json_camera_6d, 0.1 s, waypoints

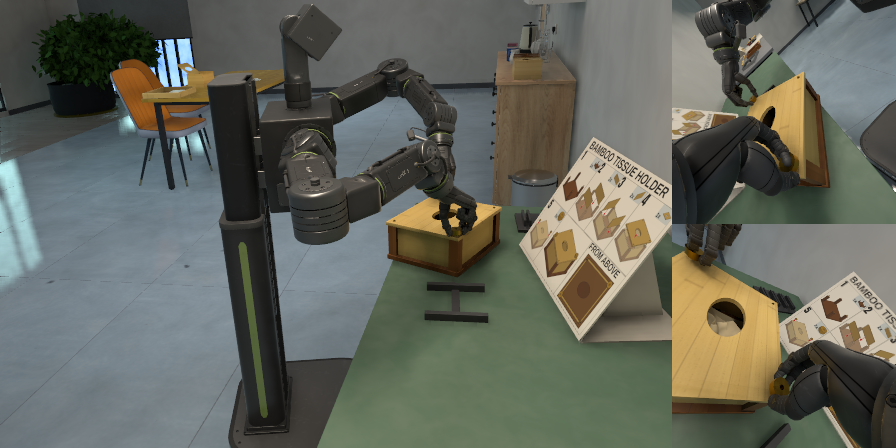R 261 13 1236, 6 93 37, 93 -19 32, 17, tips 13 24 104, 20 53 105, 4 53 104, -9 36 47, -18 35 42. L 259 -82 1470, 6 93 37, 12 -38 92, 12, tips 12 -23 105, 17 -37 93, 5 -57 105, -8 -36 47, -18 -35 43. Base. Camera 592, -6 -93 -37
{"right": {"position": [0.261, 0.013, 1.236], "rotation": [-0.368, -0.327, 0.870, 0.928, -0.192, 0.320], "gripper": 0.017, "thumb": [0.013, 0.024, 0.104], "index": [0.020, 0.053, 0.105], "middle": [0.004, 0.053, 0.104], "ring": [-0.009, 0.036, 0.047], "little": [-0.018, 0.035, 0.042]}, "left": {"position": [0.259, -0.082, 1.470], "rotation": [-0.992, 0.010, 0.129, 0.116, -0.379, 0.918], "gripper": 0.012, "thumb": [0.012, -0.023, 0.105], "index": [0.017, -0.037, 0.093], "middle": [0.005, -0.057, 0.105], "ring": [-0.008, -0.036, 0.047], "little": [-0.018, -0.035, 0.043]}, "base": [0.000, 0.000, 0.000]}

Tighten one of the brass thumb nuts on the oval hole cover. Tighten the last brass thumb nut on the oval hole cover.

{"right": {"position": [0.262, 0.015, 1.236], "rotation": [-0.363, -0.322, 0.875, 0.930, -0.191, 0.315], "gripper": 0.002, "thumb": [0.016, 0.040, 0.099], "index": [0.019, 0.046, 0.103], "middle": [0.005, 0.047, 0.102], "ring": [-0.009, 0.035, 0.047], "little": [-0.018, 0.034, 0.043]}, "left": {"position": [0.259, -0.087, 1.470], "rotation": [-0.991, 0.007, 0.132, 0.120, -0.370, 0.921], "gripper": 0.039, "thumb": [0.013, -0.014, 0.105], "index": [0.021, -0.069, 0.105], "middle": [0.005, -0.067, 0.105], "ring": [-0.008, -0.034, 0.052], "little": [-0.018, -0.033, 0.046]}, "base": [0.000, 0.000, 0.001]}
